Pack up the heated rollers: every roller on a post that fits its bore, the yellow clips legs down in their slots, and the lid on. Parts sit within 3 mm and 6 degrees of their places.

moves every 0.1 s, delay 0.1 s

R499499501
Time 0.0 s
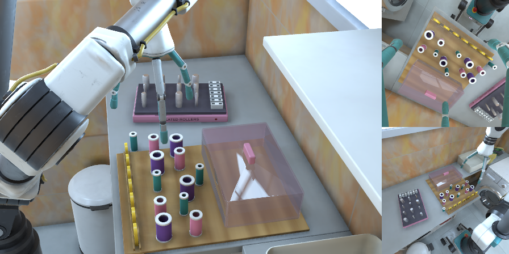C536 R481639459500600500477500597175t500404700i583548700m417548700e448590380

B499501504
B495504514
R498499502 B491508528
B486511542
B483514553
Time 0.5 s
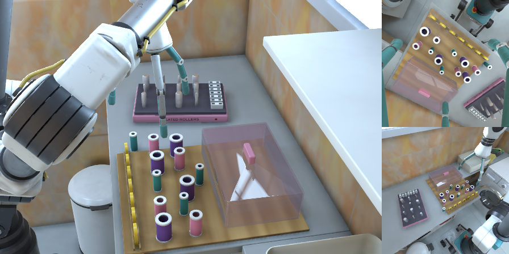C536 R479639467500600501471499596175t500404700i583548700m417548700e450590385

B480516562
B477517568
B475517572
B476518573
B477517571
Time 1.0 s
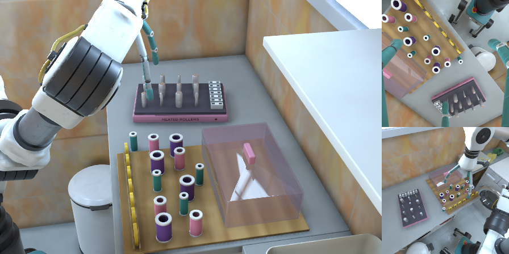C536 R462639500500600500448500586175t500404700i583548700m417548700e456590411

B478516565
B481514558
B485512548
B489509535
B493506521
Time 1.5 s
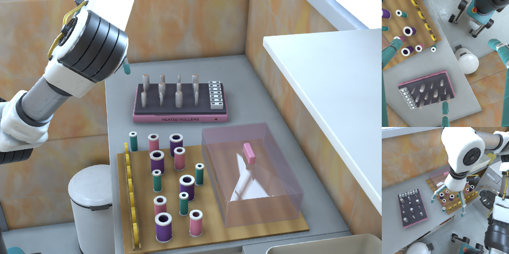C536 R443639524500600500431500572175t500404700i583548700m417548700e456590437

B498503508
B506507501
B517516499
B527527500
B535535500
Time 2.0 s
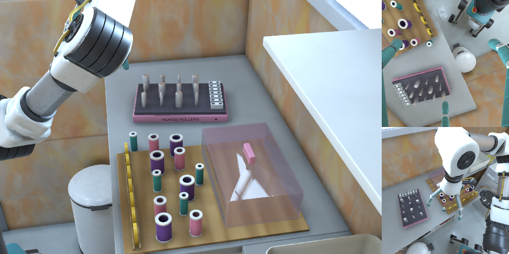C536 R442639531499600501429499571175t500404700i583548700m417548700e455590446

B540540500
B541540500
B538537501
B532530501
B523521500
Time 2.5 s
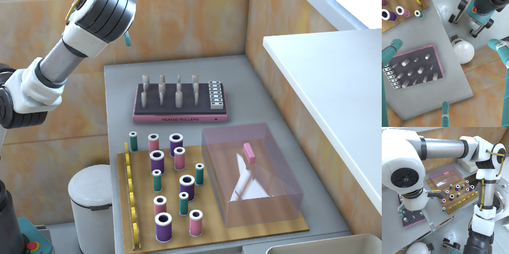C536 R440639564500600500429500570175t500404700i583548700m417548700e455589476

B512510500
hold
hold
hold
hold
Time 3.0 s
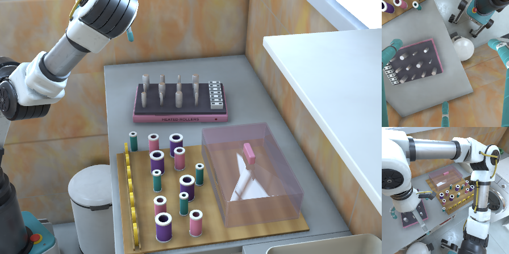C536 R441639568500600500429500570175t500404700i583548700m417548700e456591483

hold
hold
hold
hold
hold
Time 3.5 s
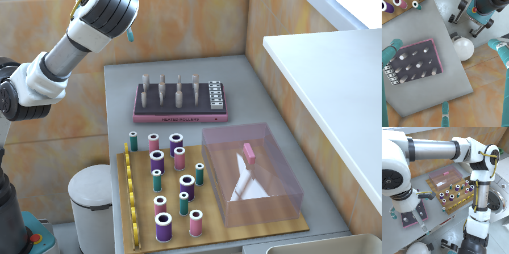C536 R441639569500600500429500570175t500404700i583548700m417548700e455590484

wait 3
R499500500e502499498
Re502497498
Re501494497
Re501493497
R499500501e501491497
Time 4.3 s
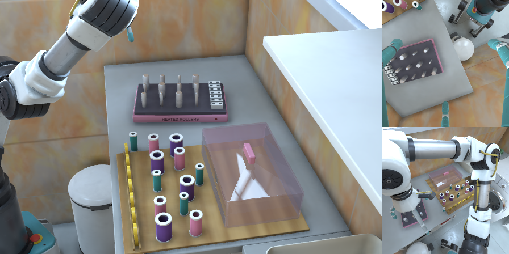C536 R441639569500600500429500570175t500404700i583548700m417548700e455589483

Re501489496
Re501487496
R498500500e501485496
Re501484496
Re500482495
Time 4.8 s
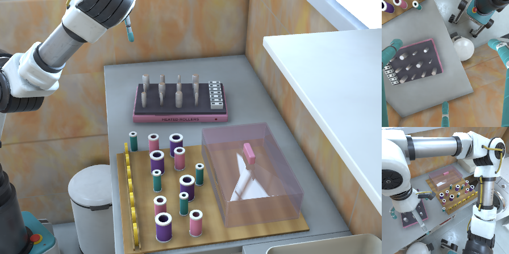C536 R441639569500600500429500570175t500404700i583548700m417548700e455583482

Re500481496
Re501480496
Re501479496
Re501479497
Re501479497
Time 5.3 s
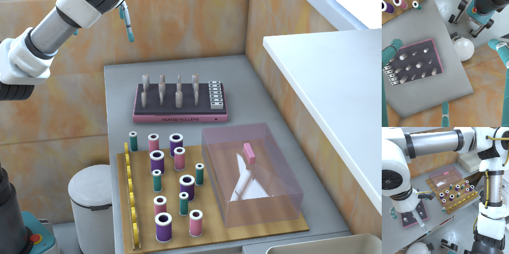C536 R441639569500600500429500570175t500404700i583548700m417548700e454574481

Re501479497
Re502479498
Re502479498
R498499500e502479499
Re502480499
